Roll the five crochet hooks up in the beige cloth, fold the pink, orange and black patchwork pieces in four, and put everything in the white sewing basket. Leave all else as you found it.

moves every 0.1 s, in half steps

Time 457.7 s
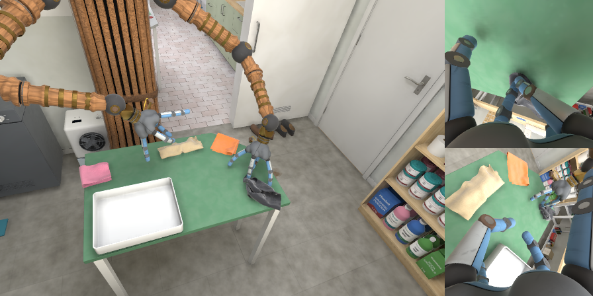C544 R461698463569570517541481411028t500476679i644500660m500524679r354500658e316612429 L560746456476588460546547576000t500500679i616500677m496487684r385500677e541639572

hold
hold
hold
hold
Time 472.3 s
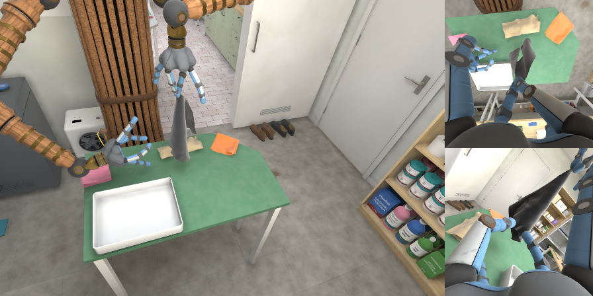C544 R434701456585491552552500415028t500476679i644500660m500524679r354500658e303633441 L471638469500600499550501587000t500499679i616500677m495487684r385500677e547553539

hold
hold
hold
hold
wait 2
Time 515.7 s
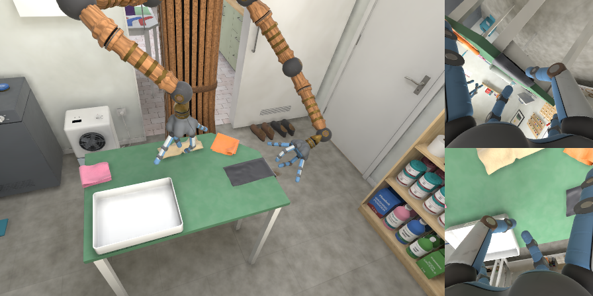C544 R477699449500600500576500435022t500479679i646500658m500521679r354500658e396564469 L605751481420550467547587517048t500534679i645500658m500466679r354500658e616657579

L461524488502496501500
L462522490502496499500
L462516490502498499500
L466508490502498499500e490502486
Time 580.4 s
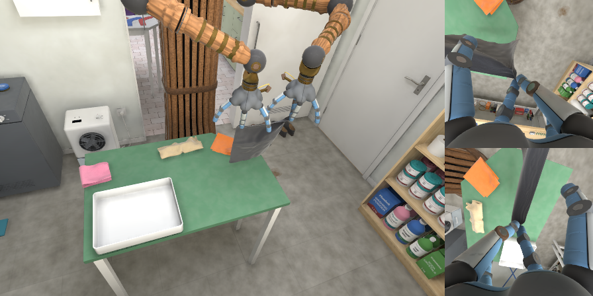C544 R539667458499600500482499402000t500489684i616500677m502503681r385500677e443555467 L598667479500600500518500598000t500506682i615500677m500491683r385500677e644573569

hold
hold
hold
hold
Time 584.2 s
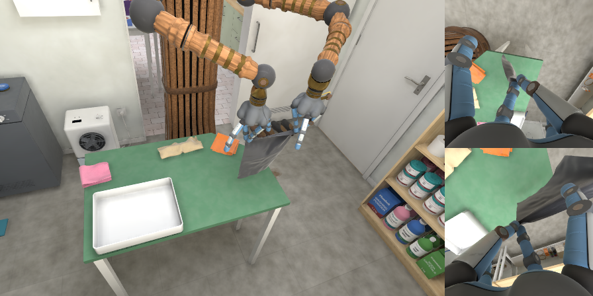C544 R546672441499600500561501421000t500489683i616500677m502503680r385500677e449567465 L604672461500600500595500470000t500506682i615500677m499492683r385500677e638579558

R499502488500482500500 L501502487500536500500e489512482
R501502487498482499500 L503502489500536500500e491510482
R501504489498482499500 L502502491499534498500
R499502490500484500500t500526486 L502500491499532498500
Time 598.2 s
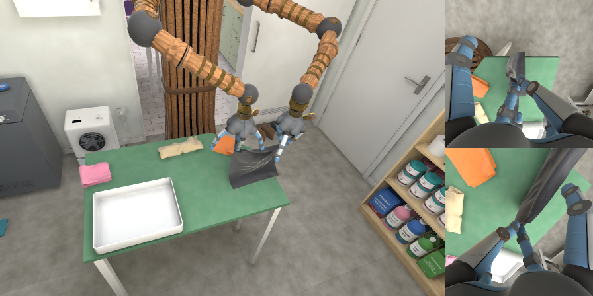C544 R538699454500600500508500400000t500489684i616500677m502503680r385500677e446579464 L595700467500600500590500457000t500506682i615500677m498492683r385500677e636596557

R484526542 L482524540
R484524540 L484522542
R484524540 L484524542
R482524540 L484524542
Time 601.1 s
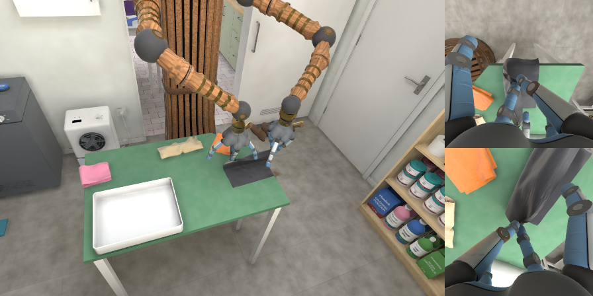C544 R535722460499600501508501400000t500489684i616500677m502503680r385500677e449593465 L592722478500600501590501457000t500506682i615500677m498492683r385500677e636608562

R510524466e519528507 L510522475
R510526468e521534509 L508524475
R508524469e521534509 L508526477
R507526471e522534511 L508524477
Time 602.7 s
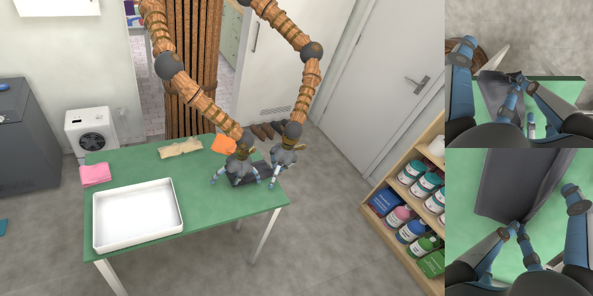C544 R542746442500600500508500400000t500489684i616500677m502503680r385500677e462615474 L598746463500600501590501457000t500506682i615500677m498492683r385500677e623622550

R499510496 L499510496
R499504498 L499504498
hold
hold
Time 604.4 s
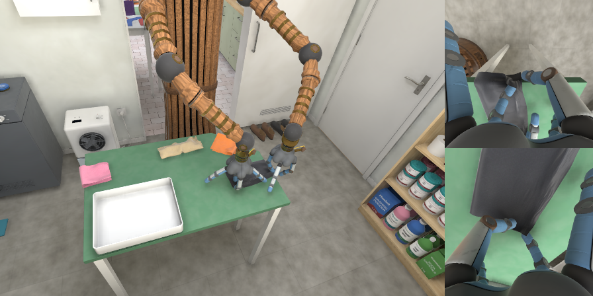C544 R542747441500600500508500400024t500479679i644500659m500522679r355500658e463616475 L598747462500600501590500457024t500521679i644500659m500478678r354500657e622624550

Ri501500499
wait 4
R498496501 L500496500
R499494498 L501494498
R500490494 L503490497
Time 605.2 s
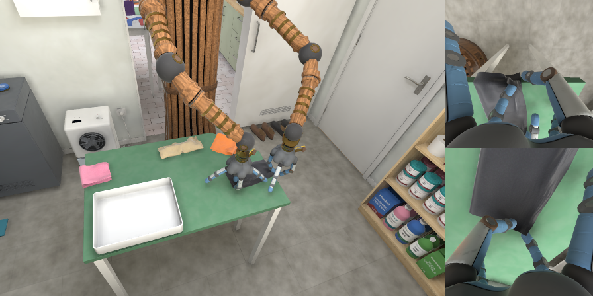C544 R542747440500600500508500400022t500479679i646500657m500521679r354500657e463616475 L599747462500600501590500457023t500521679i644500660m500479678r354500658e622623550

R500486492 L507486496498498501500
R498478492 L512478497497496505500
R494470491 L516470500496494509500
R490460492 L522462504496492516500i503500497
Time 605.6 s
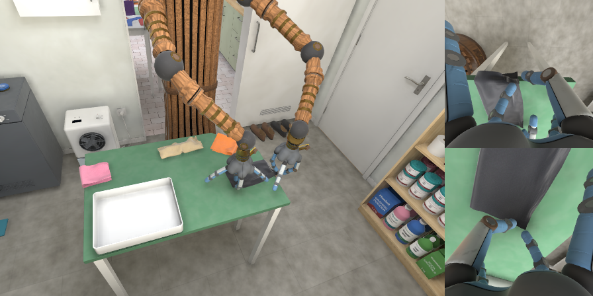C544 R542742438500600500508500400022t500479679i646500657m500521679r354500657e462614474 L602742461495600498591504460023t500521679i644500660m500479678r354500658e624622552

R486452495e488470487 L522458506495488520500
R475450500e476466482 L522464511494486522500
R469454502e473470483 L518472512496486522500
R478472502 L508484508498490515500
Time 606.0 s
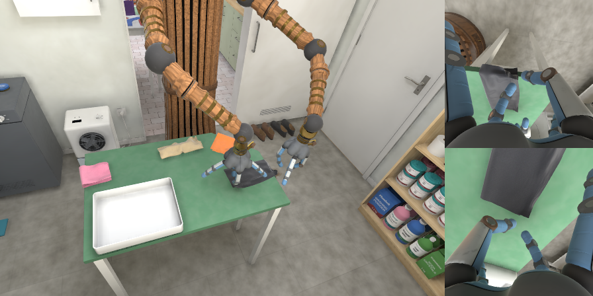C544 R538732438500600499508499400022t500479679i646500657m500521679r354500657e455605469 L607735463480598494593517469023t500521679i644500660m500479678r354500658e631623562

L501492504
hold
hold
R474482505 L502500508501494510500t500504500m500497500
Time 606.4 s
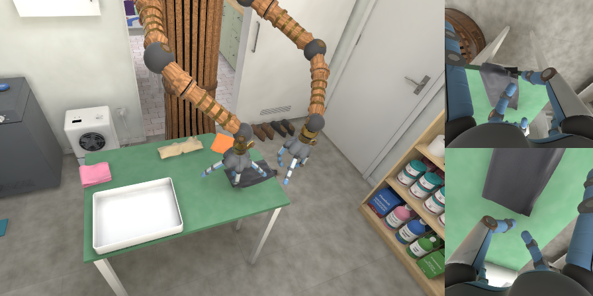C544 R537732438500600500508500400022t500479679i646500657m500521679r354500657e454605469 L606735463478597493593519470023t500521679i644500660m500479678r354500658e631623563

R448466508 L505500517499486521500t500509500m500491500e500520516
R432460510 L504504524500482525500t500512500m500488500e498530523
R429462513 L502508522503482526500e489538522
R429464513 L504514522503482526500e486542516
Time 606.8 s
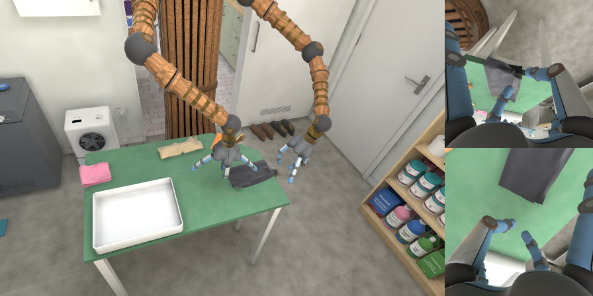C544 R525725439500600499508499400022t500479679i646500657m500521679r354500657e440596465 L607736466463592491592535481044t500532679i644500660m500469678r354500658e632629570

R430466511 L504514522503482526500e486540516
R430466511 L504514522501482527500e485538514
R431466512 L504514522500484525500e483536513
R429466513 L504512522502484524500
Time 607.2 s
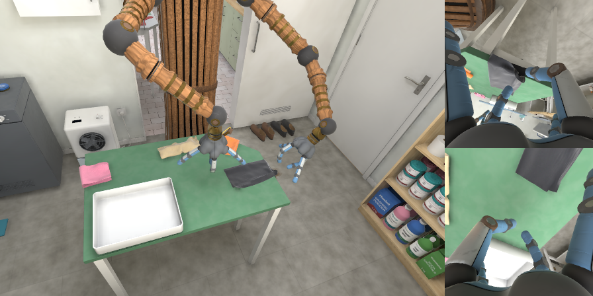C544 R508716442500600499508499400022t500479679i646500657m500521679r354500657e426587463 L608740471445582485584555494047t500533679i644500660m500467678r354500658e630637575

R428466511e445468502 L500512525503482526500
R428466511e447466504 L500512523503482526500e477532506
R430466511e446468506 L502514522502482524500e483538505
R431468514e444470509 L502516522502482524500
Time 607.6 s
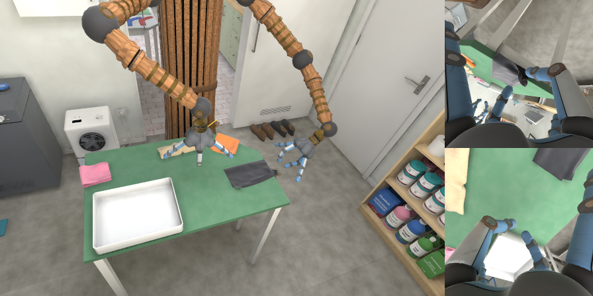C544 R495711444500600499508499400022t500479679i646500657m500521679r354500657e412579464 L608743475434572480573568505047t500533679i644500660m500466678r354500658e626644579

R432460510 L504510522503482526500
R431464512 L502514524503484526500
R431466512 L500512523502484524500
R437470511e454476514 L499512521502484522500
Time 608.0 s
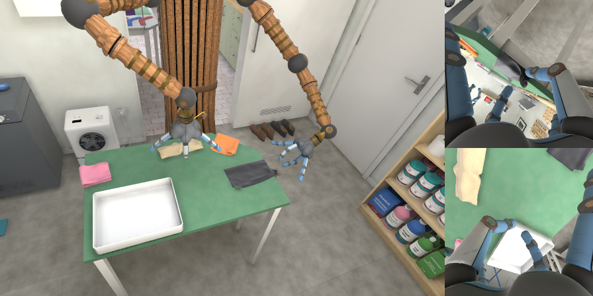C544 R480702446500600499508499400022t500479679i646500657m500521679r354500657e398570467 L609745479424559471557581515047t500533679i644500660m500466678r354500658e622651581

R446474508e464474514 L501510518501486518500
R462482506 L499506513502492514500
R477490506 L500504508502494508500
R488494503
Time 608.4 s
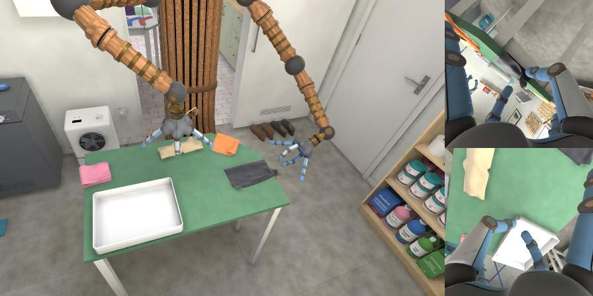C544 R472698447500600499508499400022t500479679i646500657m500521679r354500657e390565470 L609747481421550466546586520047t500533679i644500660m500466678r354500658e619654580

R497498503
L499496502500500500500
hold
Lt500503500m500497500
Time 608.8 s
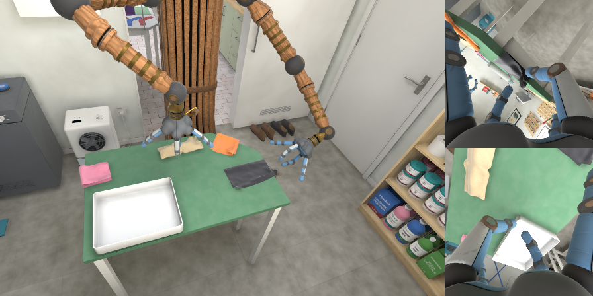C544 R472698447500600500508500400022t500479679i646500657m500521679r354500657e390565470 L610747481421550466546586520047t500533679i644500660m500466678r354500658e619654581

L494496502501500496500t500509500m500491500
L492494500504502491500t500509500
L489490497507502481500
L484486494510502475500e530476525
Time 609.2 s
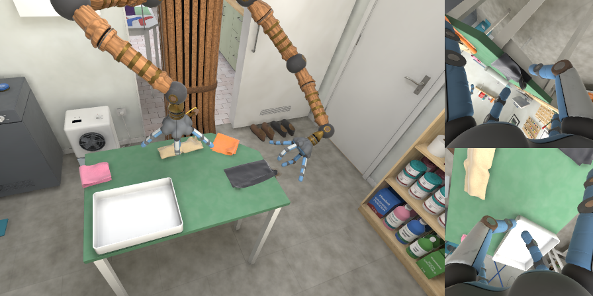C544 R472698447500600500508500400022t500479679i646500657m500521679r354500657e390565470 L608746481426559469554581524065t500543679i644500660m500458678r354500658e621653585

L479484493511502470500e534466520
L477486490513502470500
L470490487514502469500
L463492485512502468500
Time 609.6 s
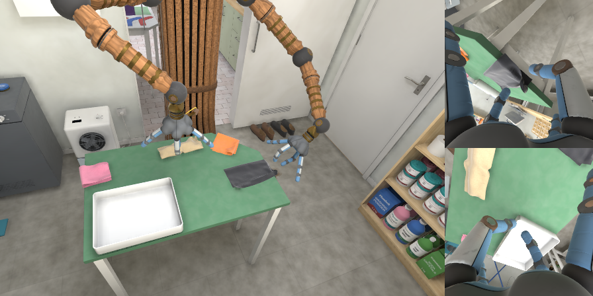C544 R472698447500600500508500400022t500479679i646500657m500521679r354500657e390565470 L603745478441578477572563530066t500543679i644500660m500458678r354500658e629645588

L457494485512502468500
L454496483513502470500e515450448
L458500482511502472500
L463504485508502475500
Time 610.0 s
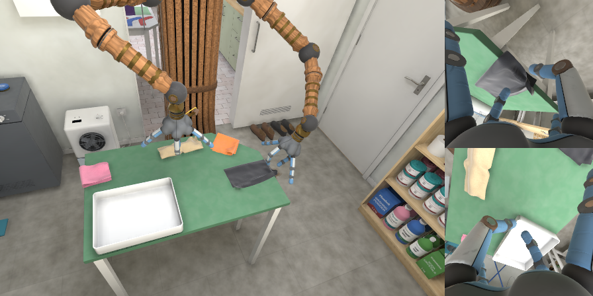C544 R472698447500600500508500400022t500479679i646500657m500521679r354500657e390565470 L596745475458589484583545533066t500543679i644500660m500458678r354500658e633635580

L473510493506500484500
L484514496502500493500
L492518500501500498500
L494520502
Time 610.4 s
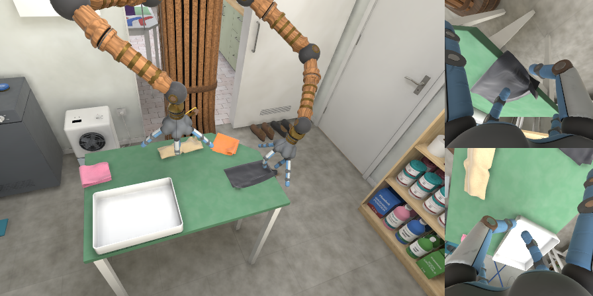C544 R472698447500600500508500400022t500479679i646500657m500521679r354500657e390565470 L592749473465593487586537534066t500543679i644500660m500458678r354500658e631634575

L496518501
L496516501
L496512501
L496508501
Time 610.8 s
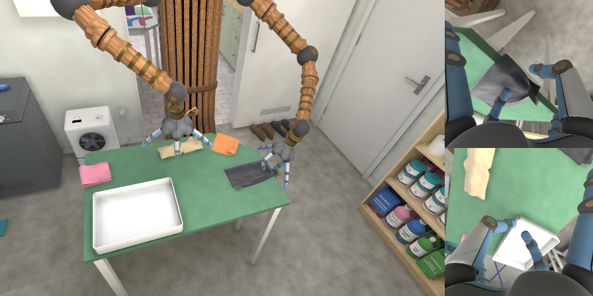C544 R472698447500600500508500400022t500479679i646500657m500521679r354500657e390565470 L591753473465593487586538534066t500543679i644500660m500458678r354500658e629637574

L501502502e497498488
L503500503
L507500504
L510500506m499500501
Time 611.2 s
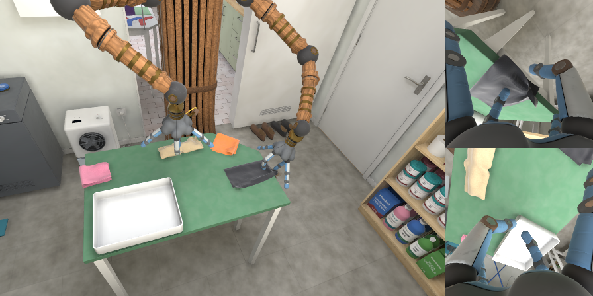C544 R471698447500600500508500400022t500479679i646500657m500521679r354500657e390565470 L592753473465593487586538534067t500543679i644500660m500456679r354500658e629636574

L512500507
L512500507
L510500506m499503500
L505500505
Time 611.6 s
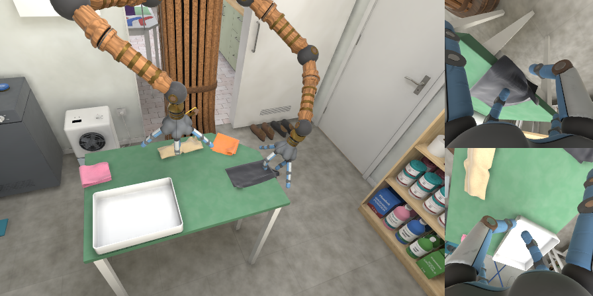C544 R471698447500600500508500400022t500479679i646500657m500521679r354500657e390565470 L594753474464593487586538534069t500543679i644500660m500455680r354500658e630636575

Lm500504499
Lm500505499
hold
Lm500505499
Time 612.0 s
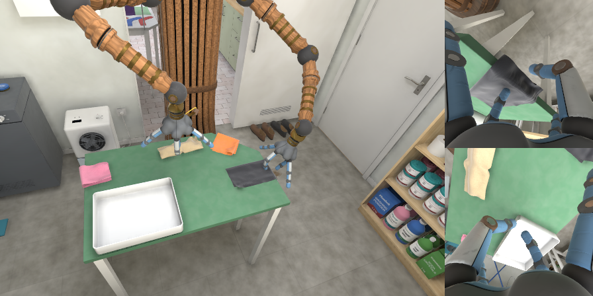C544 R471698447500600500508500400022t500479679i646500657m500521679r354500657e390565470 L595753474464592486586538534067t500543679i644500660m500456680r354500658e630636575

hold
Lm500505498
Lm501505498
hold
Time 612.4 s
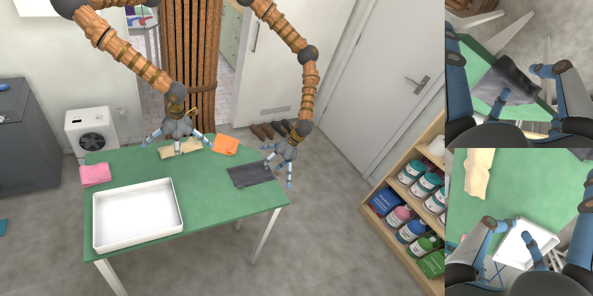C544 R471698447500600500508500400022t500479679i646500657m500521679r354500657e390565470 L595753474464592486586538534065t500543679i644500660m500458678r354500658e630636575

hold
Lm500502500
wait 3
Lm500501500
hold
hold
L501498502m500501501
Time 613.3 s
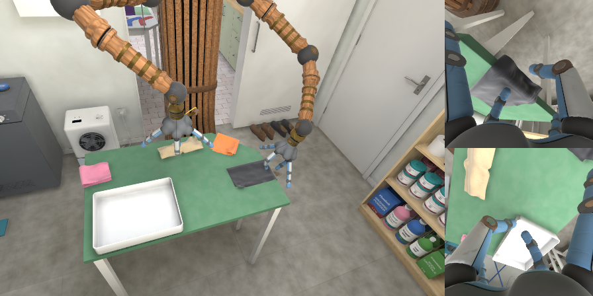C544 R471698447500600500508500400022t500479679i646500657m500521679r354500657e390565470 L595753474464593486586538534065t500543679i644500660m500458678r354500658e630636575

L501494502m500500501
L503488503
L503482505
L508484506497500505500m500499500
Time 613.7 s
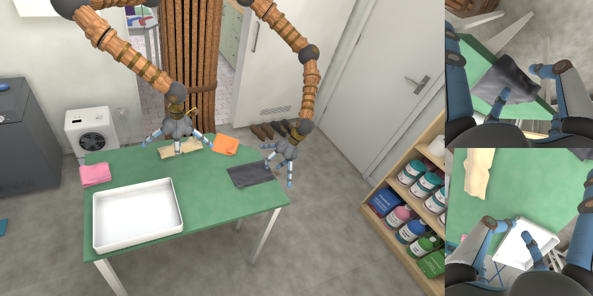C544 R472698447500600500508500400022t500479679i646500657m500521679r354500657e390565470 L595751475465593487586538534065t500543679i644500660m500458679r354500658e631635576

L512488505494500510500
L517496508492500517500
L521502509490500523500
L522508511489498528500
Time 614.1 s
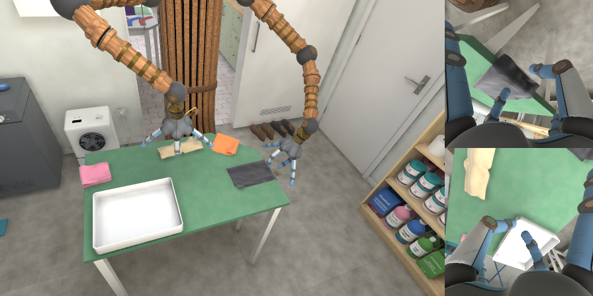C544 R471698447500600500508500400022t500479679i646500657m500521679r354500657e390565470 L598750476456588483582547532066t500543679i644500660m500458679r354500658e630640582

L522510511489498530500
L522512511489498528500e470538496
L519512509489498528500
L516514506489498528500
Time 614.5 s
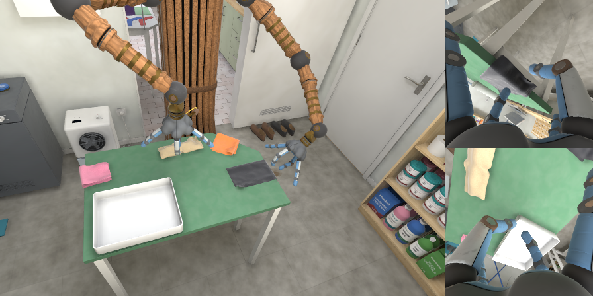C544 R472698447500600500508500400022t500479679i646500657m500521679r354500657e390565470 L603752477437573474567568528066t500543679i644500660m500458679r354500658e624649584

L507520504489498528500
L502520501490498523500
L498518501493498519500
L496516499493498514500
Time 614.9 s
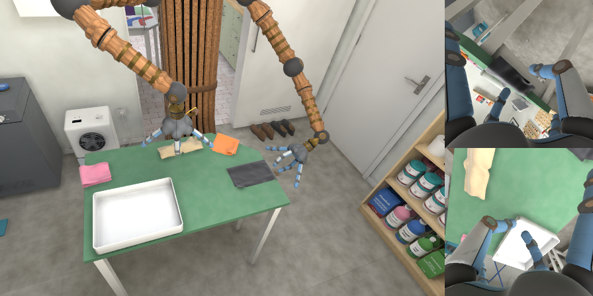C544 R472698447500600500508500400022t500479679i646500657m500521679r354500657e390565470 L604756477425558469553582523066t500543679i644500660m500457679r354500658e614655574

L494512500495498512500
L494506502496500507500
L493500504499500502500
hold
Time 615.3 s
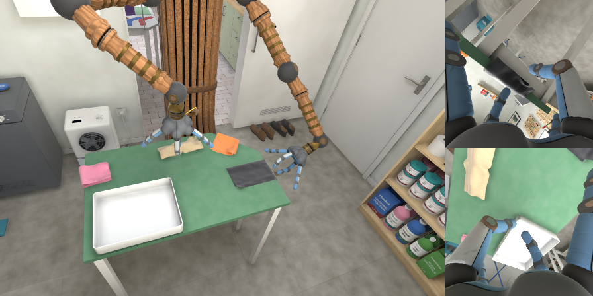C544 R472698447500600500508500400022t500479679i646500657m500521679r354500657e390565470 L604758476421552466547586520066t500543679i644500660m500458679r354500658e604654559

L498494507
hold
hold
hold
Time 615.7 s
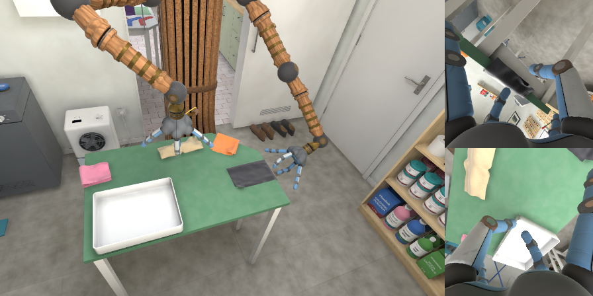C544 R472698447500600500508500400022t500479679i646500657m500521679r354500657e390565470 L604758477421552466547586521066t500543679i644500660m500458679r354500658e605654559

Lt500503500m500497500
L493492504t500508500m500491500
L490490503t500514500m500486500
L488488503t500517500m500483500
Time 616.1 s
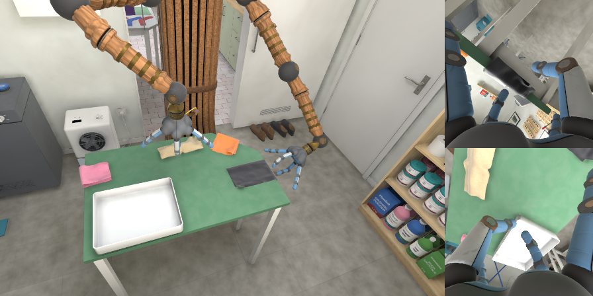C544 R471698447500600500508500400022t500479679i646500657m500521679r354500657e390565470 L603758476421552467548585521086t500553679i644500660m500448679r354500658e606655562

L488488503499500498500t500517500m500482500
L488488503
L488488501499502498500t500506500
L488490501
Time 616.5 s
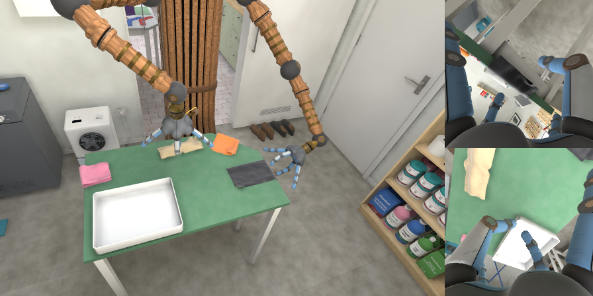C544 R472698447500600500508500400022t500479679i646500657m500521679r354500657e390565470 L601756476422553467549585520114t500567679i644500660m500433679r354500658e611656570

L487490499
L488490501502500499500
L488490501
L490490501499502498500
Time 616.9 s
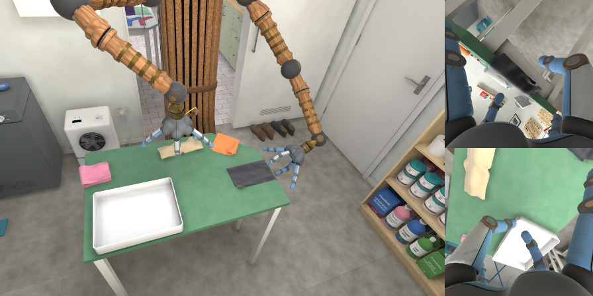C544 R472698447500600500508500400022t500479679i646500657m500521679r354500657e390565470 L599755475422554468550584521115t500567679i644500660m500433679r354500658e612656573

L490492501
L489492499
L487492499501500498500
L490490501
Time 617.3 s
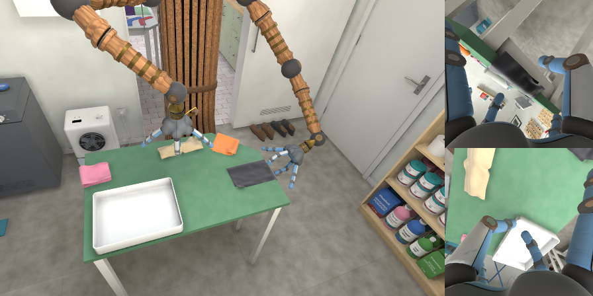C544 R472698447500600500508500400022t500479679i646500657m500521679r354500657e390565470 L597754474423555469551583521115t500567679i644500660m500433679r354500658e613657575

L492490500e504492493
L490490501500502500500e503492489
L489490499e499496490
L489492499499502498500e498498492
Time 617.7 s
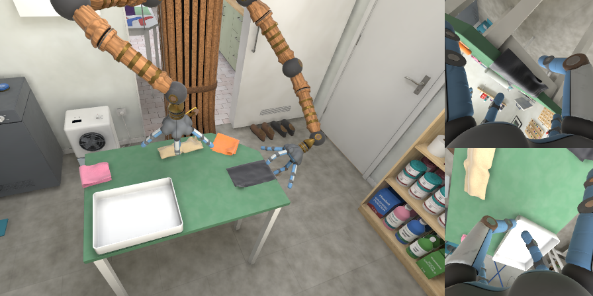C544 R472698447500600500508500400022t500479679i646500657m500521679r354500657e390565470 L595752474423556470552583521115t500567679i644500660m500433679r354500658e615656576

L494494500
L496494501
hold
hold
hold
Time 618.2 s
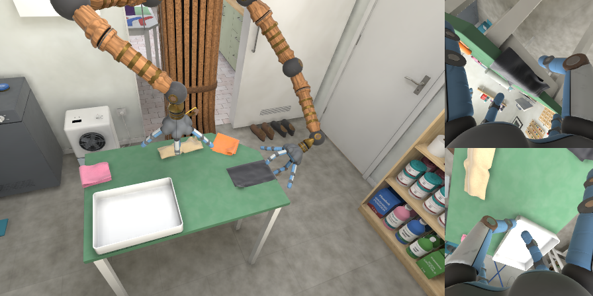C544 R472698447500600500508500400022t500479679i646500657m500521679r354500657e390565470 L594752474423556470552583520115t500567679i644500660m500433679r354500658e615656577

L494500502
L487502499
L478500496
L471498493
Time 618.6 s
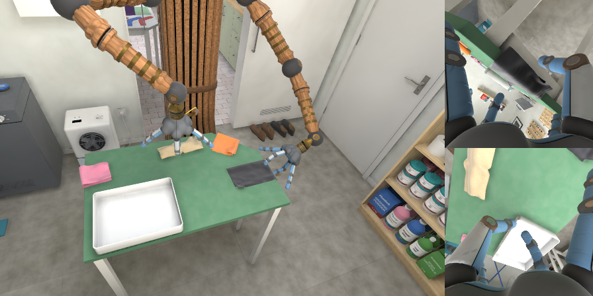C544 R472698447500600500508500400022t500479679i646500657m500521679r354500657e390565470 L591752472423556470552583520115t500567679i644500660m500433679r354500658e614656577

L469496494
L471496493
L471496493
L472496495
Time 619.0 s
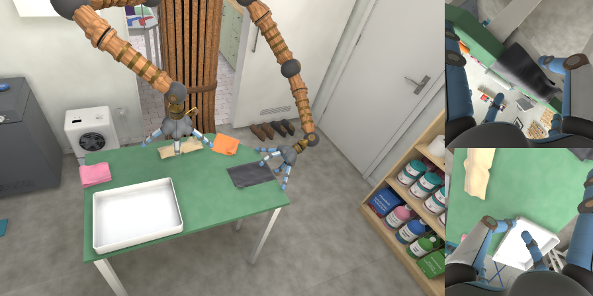C544 R472698447500600500508500400022t500479679i646500657m500521679r354500657e390565470 L585752470423556470552583520115t500567679i644500660m500433679r354500658e613658577

L481492497
L487486497e504492493
L494484500
L499484502
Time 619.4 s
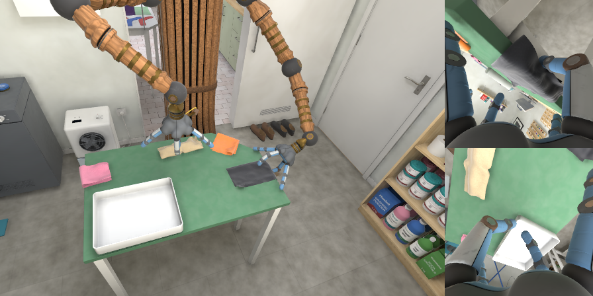C544 R471698447500600500508500400022t500479679i646500657m500521679r354500657e390565470 L583750470423556470552583520115t500567679i644500660m500433679r354500658e615657578

L503486505
L508488506
L510490506
L510490506
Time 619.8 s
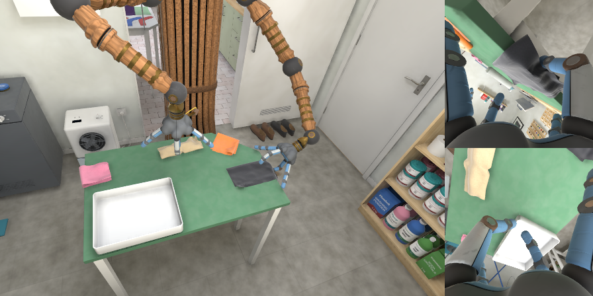C544 R472698447500600500508500400022t500479679i646500657m500521679r354500657e390565470 L585748470423556470552583520115t500567679i644500660m500433679r354500658e616656580

L508488506
L508486506
L505484505
L503482503
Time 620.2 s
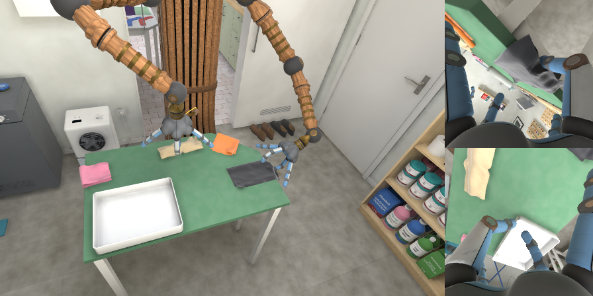C544 R472698447500600500508500400022t500479679i646500657m500521679r354500657e390565470 L587745471423556470552583520115t500567679i644500660m500433679r354500658e617656581

L501482504
L501482502
L499486502
L499490502
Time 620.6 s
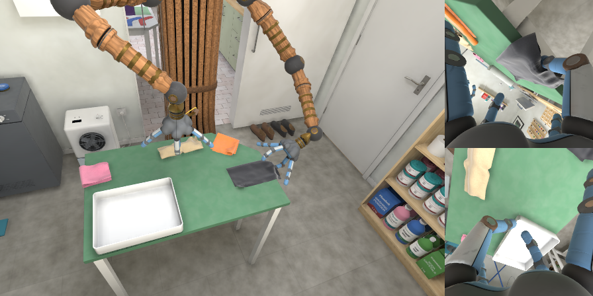C544 R472698447500600500508500400022t500479679i646500657m500521679r354500657e390565470 L587742471423556470552583520115t500567679i644500660m500433679r354500658e619655583

L499494502
hold
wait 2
L503502505t500497500i502500498m500503500
L510508506t500491500m500509500
